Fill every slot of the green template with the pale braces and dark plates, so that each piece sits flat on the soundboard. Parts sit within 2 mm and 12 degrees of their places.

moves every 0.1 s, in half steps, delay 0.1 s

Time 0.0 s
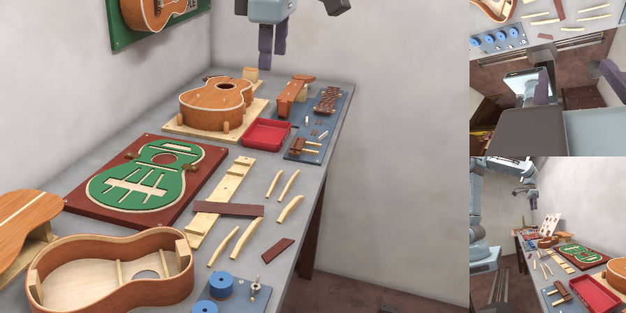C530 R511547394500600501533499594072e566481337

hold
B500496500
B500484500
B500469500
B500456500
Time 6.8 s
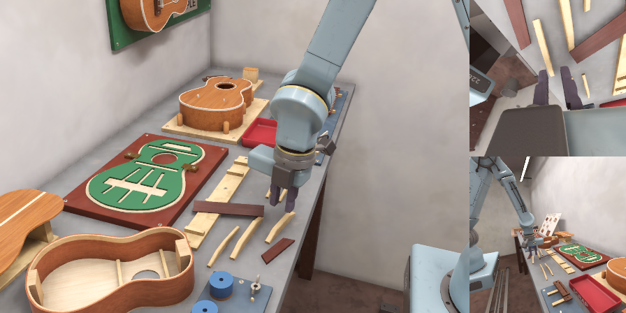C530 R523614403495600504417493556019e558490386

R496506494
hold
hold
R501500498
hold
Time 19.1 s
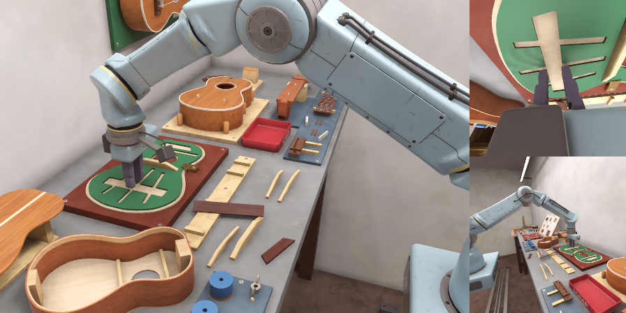C530 R451614422499600500533500595020e515528386

hold
hold
hold
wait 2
R505496498500500500514
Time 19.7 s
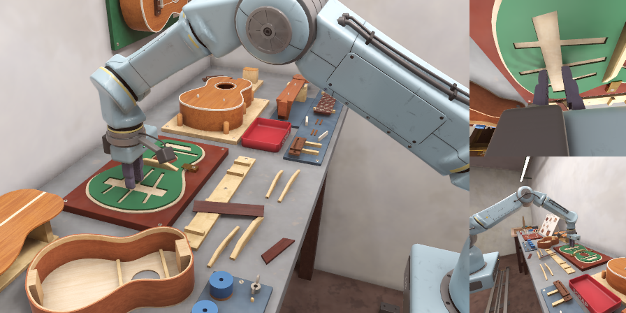C530 R451615422499600500533500595020e515528386

R513494495503498499500
R536488489505494498500
R561484480509490495500
R582486473513488495500
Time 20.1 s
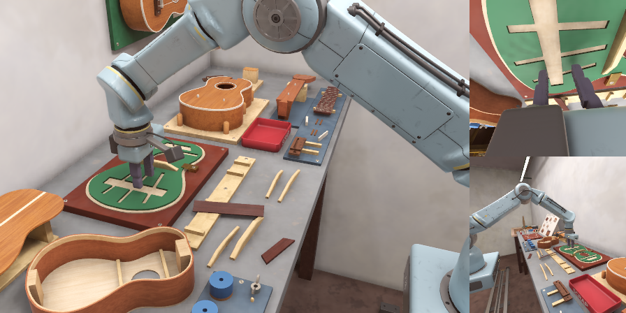C530 R457613420500600503530497595034e517524384

R598492467516486494500
R605496466516486494500
R607498467516486494500
R602500467516486494500
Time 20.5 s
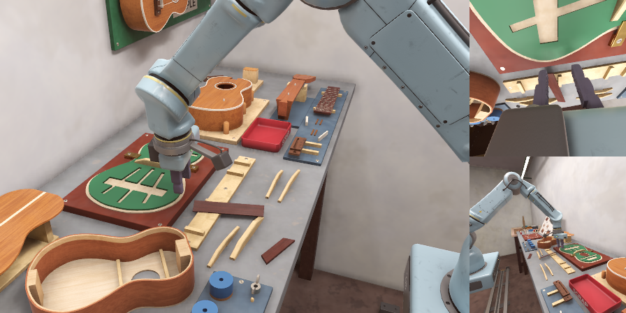C530 R478612413503599515520485597034e526509374

R593502469515486496500
R569506477512490497500
R545510484508494497500
R520510494
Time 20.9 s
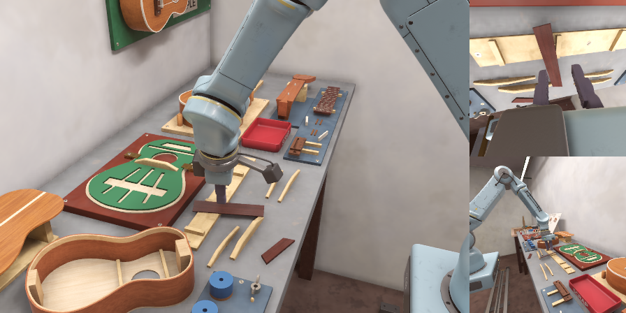C530 R496613408503597525511475596034e534501365

R507508499
R502504501
hold
hold
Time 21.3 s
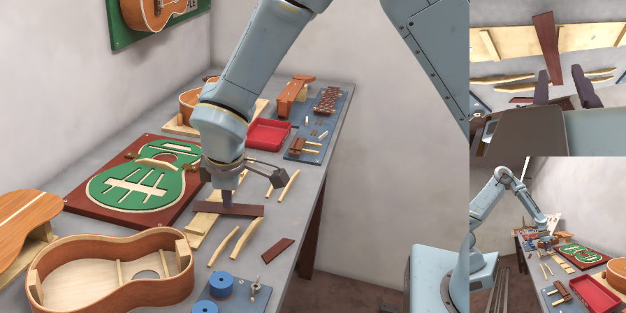C530 R498614407503597526510474596034e534501364

hold
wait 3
R500500500503500499500
R502500501506498501500
R504500500511498501500
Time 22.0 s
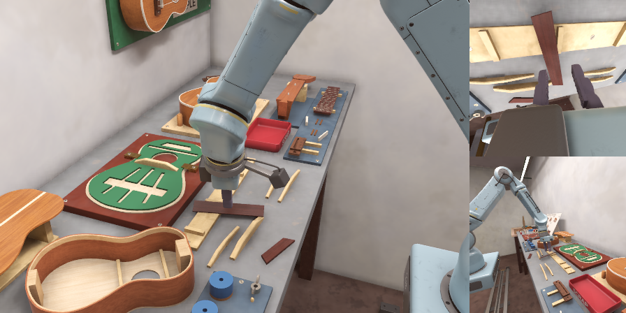C530 R498614407503596527510473596034e534501363

R508500502518498500500
R508502502518498500500
R506504501513498500500
R504504502509498500500
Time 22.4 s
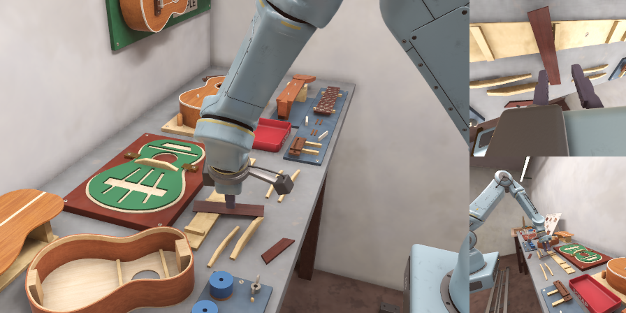C530 R499614407503593537508463592034e532502355

R502504501
hold
hold
hold
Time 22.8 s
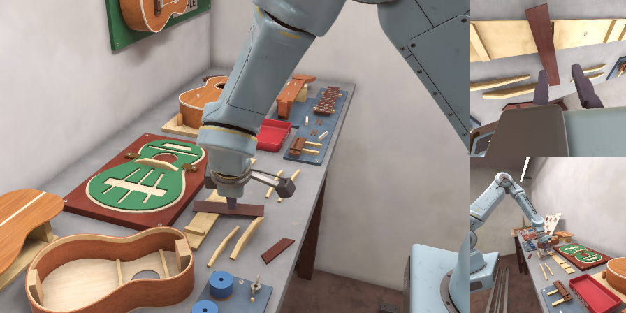C530 R500615408502592540508460591034e531503352

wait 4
R499504497
R500508496497500501500
R500512496
R502516496497500501500
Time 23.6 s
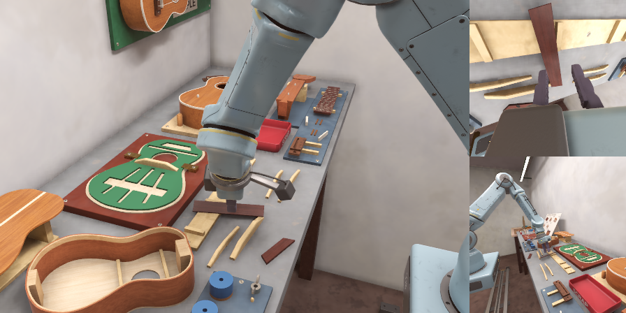C530 R499616407502592539508461592034e531504352

R501518498
R501516503498500499500
R501512503
R499506502
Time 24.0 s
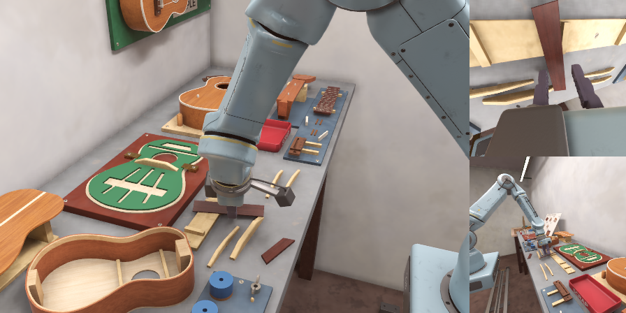C530 R500620407502593538508462592034e529505353

R499502502
hold
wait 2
R500500500500500500486
hold
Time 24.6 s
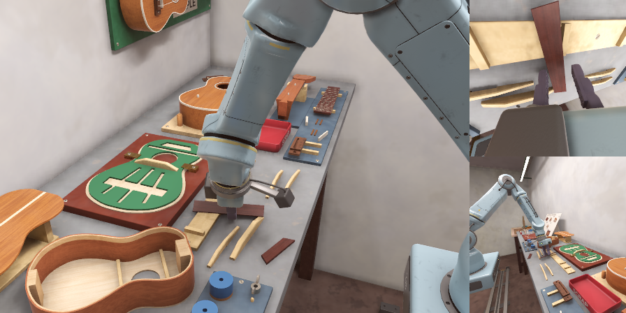C530 R499620407502593538508462592034e528506354

hold
hold
hold
hold
R500496500
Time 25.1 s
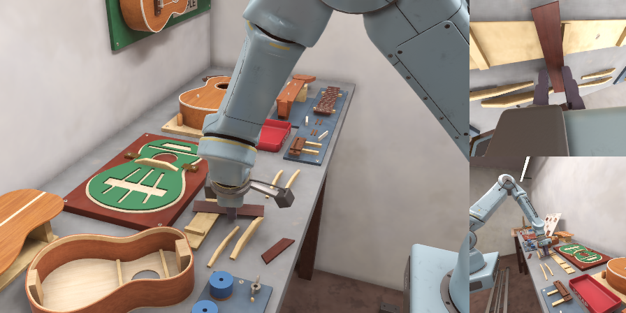C530 R499620407502593538508462592020e528506354

R500486500
R489472504497502501500
R472460508493504501500
R445462518487508500500e508492539
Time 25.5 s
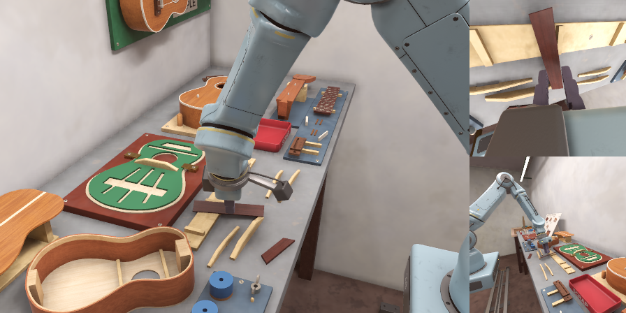C530 R498616408502593536509463593020e530504355

R416478526479514501500
R396494532476516504500
R384500538472518507500
R381504536472518508500
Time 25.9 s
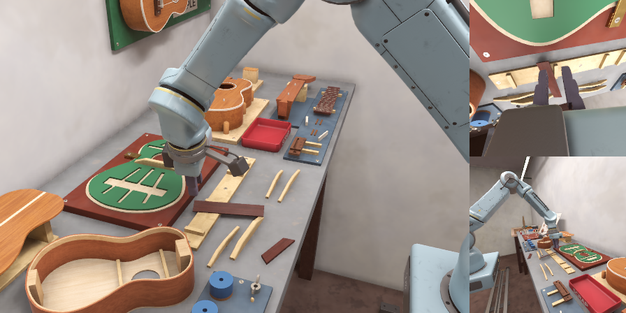C530 R479611414504598522519478596020e528506366

R383508535472518507500
R404510529477516507500
R431514523484510506500
R461516512491506505500
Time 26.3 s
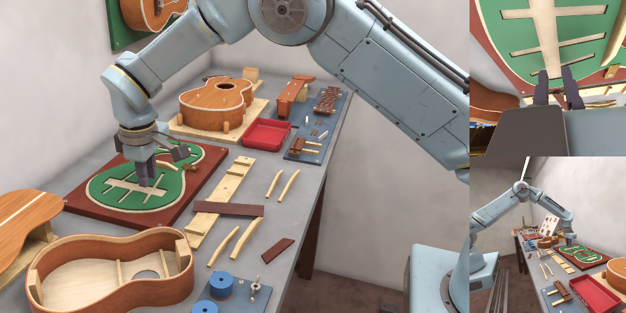C530 R456613421501600503531497595020e518521382

R482512505
R496506500
hold
hold
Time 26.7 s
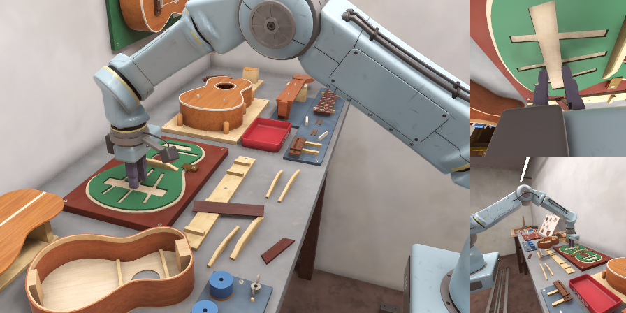C530 R453614422499600500533500594020e516526386

hold
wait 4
R505498498500500500514
R515494496503498499500
R536490489508494497500
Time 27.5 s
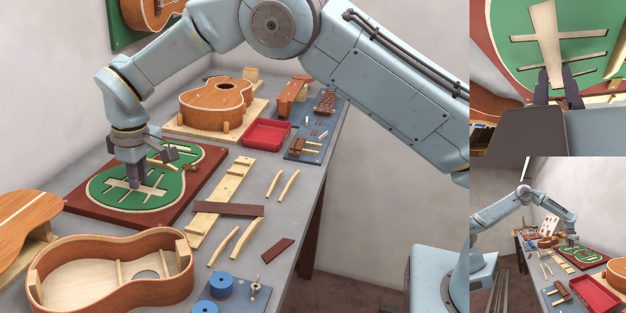C530 R453615421499600500533500594020e516526385

R561488480515490496500
R584488474520488494500
R596492471523486493500
R603496470523484493500
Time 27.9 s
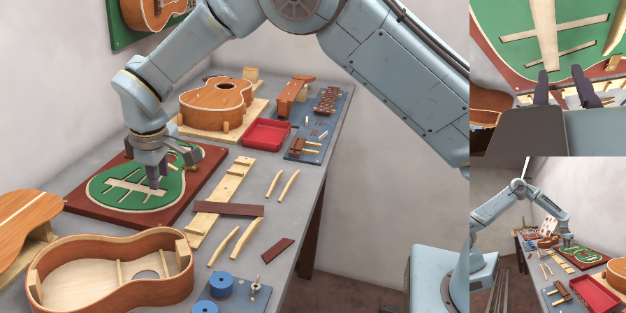C530 R466612418502599511526489596034e521515378

R604498468525484494500
R601500469525484494500
R589504472522486495500
R570512478517490497500
